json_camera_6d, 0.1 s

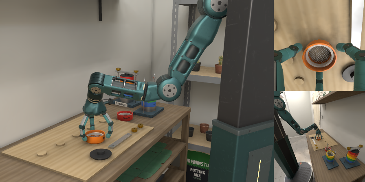R -173 177 1187, -1 97 25, 35 24 -91, 91, tips 0 -54 152, 47 27 153, -46 27 152. Base. Camera 509, 2 -97 -25
{"arm": {"position": [-0.173, 0.177, 1.187], "rotation": [0.938, -0.074, 0.338, 0.346, 0.238, -0.908], "gripper": 0.091, "thumb": [0.000, -0.054, 0.152], "index": [0.047, 0.027, 0.153], "middle": [-0.046, 0.027, 0.152]}, "base": [0.000, 0.000, 0.000]}

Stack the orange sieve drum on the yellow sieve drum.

{"arm": {"position": [-0.173, 0.177, 1.187], "rotation": [0.938, -0.073, 0.339, 0.346, 0.238, -0.907], "gripper": 0.090, "thumb": [0.000, -0.051, 0.152], "index": [0.044, 0.026, 0.153], "middle": [-0.044, 0.025, 0.152]}, "base": [0.000, 0.000, 0.000]}
